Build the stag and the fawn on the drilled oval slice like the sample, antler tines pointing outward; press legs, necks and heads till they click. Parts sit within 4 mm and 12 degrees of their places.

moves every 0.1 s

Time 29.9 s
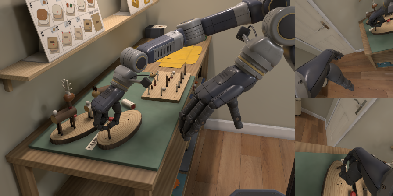C527 R464624441494600495422492438000t518536606i519554608m506545562r490543556l478542551e539569519 L531583377500600500599500513096t515512623i521394624m504394625r487393622l472396602e602589355

Rt500498500i500502500
Rt500497500i500503500
Rt500496500i500504499
Ri500503500
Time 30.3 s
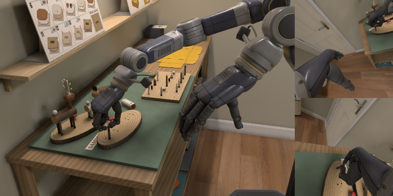C527 R464624441494600495422492438004t518532606i519557608m506545562r490543556l478542551e539569519 L531583377500600500599500513096t515512623i521394624m504394625r487393622l472396602e602589355

Rt499500500i499505500m500499505r500498504l501498502
Rm500498507r500499503l500499503
Rm500499508r500498507l501498506
Rm500499507r500500504
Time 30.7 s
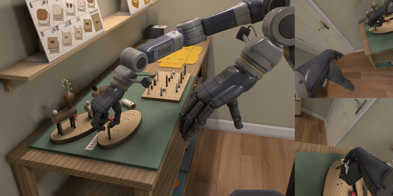C527 R464624441494600495422492438005t517533606i518562608m506544570r490541561l479540556e539569519 L531583377500600500599500513096t515512623i521394624m504394625r487393622l472396602e602589355

R501496501m500500505r500500504l500500503e499495500
R501490501m500500502r500500502l500500502
R502484503m500500501r500500502l500500502
R505480507m500500501
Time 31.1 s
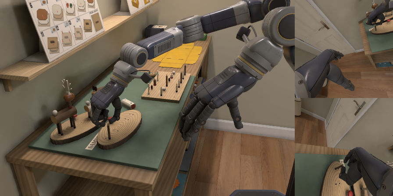C527 R464620441494600495422492438005t517533606i518562608m506543573r490541564l478539559e538566520 L531583377500600500599500513096t515512623i521394624m504394625r487393622l472396602e602589355

R508480515r500500501
R512485524r500499501
R517491533e504501539
R521497540r500499501e508503545
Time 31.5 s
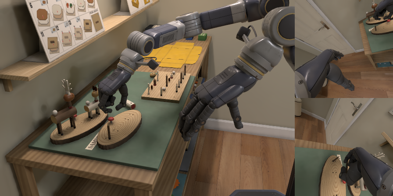C527 R469614451493600495422492438005t517533606i518562608m506543574r490540566l478539559e539565533 L531583377500600500599500513096t515512623i521394624m504394625r487393622l472396602e602589355

R523499544e513506547
R523500546e517508546
R523500546e520507544
R524500546e523507541
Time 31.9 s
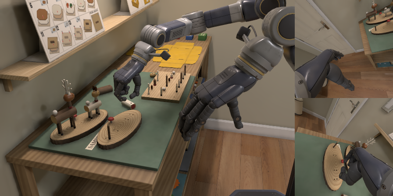C527 R479614470493600495422492439005t517533606i518562608m506543574r490540566l478539559e547568554 L531583377500600500599500513096t515512623i521394624m504394625r487393622l472396602e602589355

R523500546e527506540
R523500546e529504538
R523500546
R523500546
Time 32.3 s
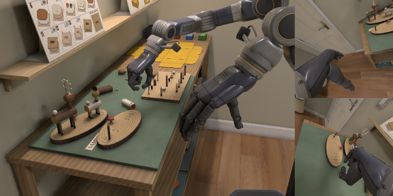C527 R489614490493600495422492438005t517533606i518562608m506543574r490540566l478539559e560571572 L531583377500600500599500513096t515512623i521394624m504394625r487393622l472396602e602589355

R523500546
R523500545e538501528
R523499545e539499525
R523499546e542500522
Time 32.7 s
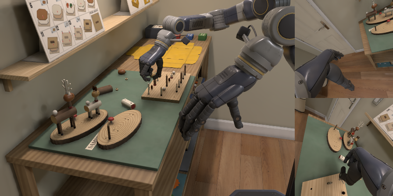C527 R499614510493600495422492438005t517533606i518562608m506543574r490540566l478539559e578573584 L531583377500600500599500513096t515512623i521394624m504394625r487393622l472396602e602589355

R523500546e543500518
R523500545e543500515
R522500543e541501511
R521501541e538501507
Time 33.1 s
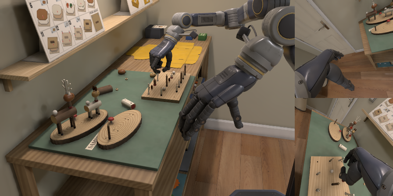C527 R511614532493600495422492438005t517533606i518562608m506543574r490540566l478539559e598573590 L531582377500600500599500513096t515512623i521394624m504394625r487393622l472396602e602589355

R517505534e532503503
R512513524e522507499
R508519514e514509497
R503521506e507510496
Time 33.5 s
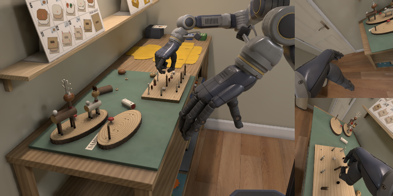C527 R516621542494600495422492438005t517533606i518562608m506543574r490540566l478539559e610576590 L531582377500600500599500513096t515512623i521394624m504394625r487393622l472396602e602589355

R501519501e502509496
R501514500500501500500e501506497
R501508500
hold
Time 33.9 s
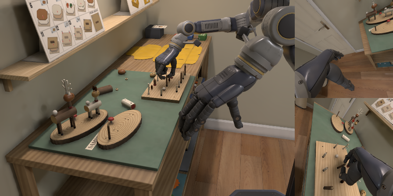C527 R516626542494600495421492439005t517533606i518562608m506543574r490540566l478539559e611579589 L531583377500600500599500513096t515512623i521394624m504394625r487393622l472396602e602589355

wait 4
R501500499
hold
hold
hold
Rt500505500i500495500
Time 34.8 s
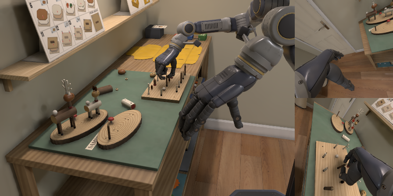C527 R516626541494600495421492439005t517533606i518562608m506543574r490540566l478539559e610579589 L531583377500600500599500513096t515512623i521394624m504394625r487393622l472396602e602589355

hold
R500499500i501495500
Ri501495500
R501499500t500496500i500499499
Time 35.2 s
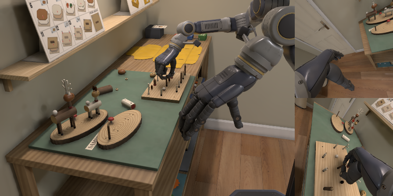C527 R515626541494600495421492439000t517537606i519556609m506543574r490540566l478539559e610579589 L531583377500600500599500513096t515512623i521394624m504394625r487393622l472396602e602589355

Rt501499499i500498498m500500499r500500499
Rt501502497i500497497m500500497r500500497l501500497
Rt501504498i501496498
R501496500m500500497r500500497
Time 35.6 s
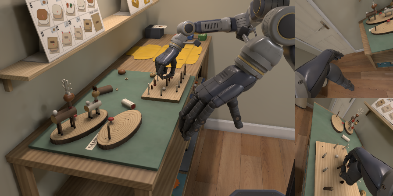C527 R516626541494600495421492439000t518536605i519555606m507543572r490540564l479539557e610579589 L531583377500600500599500513096t515512623i521394624m504394625r487393622l472396602e602589355

R501490500m500500497r500500497l501500498
R500483498t500503499i500497499m500500497l500500498
R498477495m500500497r500500497l500500498
R496477490500499500500m500500497r500500497l500500498
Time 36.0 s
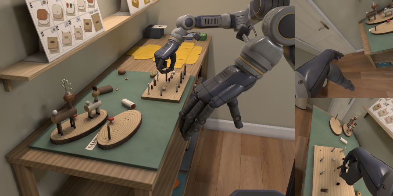C527 R515618540494600495421492439000t517536605i519554607m507543568r490540560l479540554e609576590 L531582377500600500599500513096t515512623i521394624m504394625r487393622l472396602e602589355

R493479485t501504499i501496499m500500497l500501498
R489484478500499500500e475489502
R486489471500498500500m500500497r500501498l500501498e468490499
R482493465e463494495
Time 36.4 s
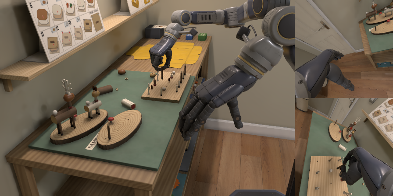C527 R509612529494600495423492437000t518536606i519554608m507543564r490540558l479541552e598572591 L531582377500600500599500513096t515512623i521394624m504394625r487393622l472396602e602589355

R479497460500498500500e458496490
R478499457i500496498m500501499r499501499l500501499e455497485
R478499455500498501500e456497482
R478499455500498501500e457498478
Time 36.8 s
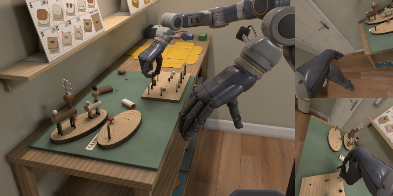C527 R498612510495600495425493435000t518536606i519554608m507544563r490541556l478542551e579570585 L531583377500600500599500513096t515512623i521394624m504394625r487393622l472396602e602589355

R477499456500498501500m500501500r500502499e458496475
R477500456500497501500
R478500456
R478499456499498500500
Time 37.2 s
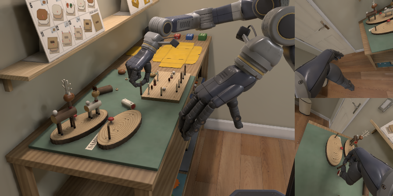C527 R487612490495600495427493432000t518536606i519554608m507545563r490543556l478542551e560568573 L531583377500600500599500513096t515512623i521394624m504394625r487393622l472396602e602589355

R477499456499497500500e467493464
R477499456500497501500
R478499456500498501500
R478499456500498501500
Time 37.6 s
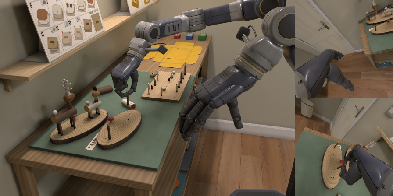C527 R478612473495600495430493429000t518536606i519554608m507545563r490543556l478542551e547566556 L531583377500600500599500513096t515512623i521394624m504394625r487393622l472396602e602589355

R478499456500498501500
R478499457500498501500e483493452
R478500459499498501500e487492451
R480503464
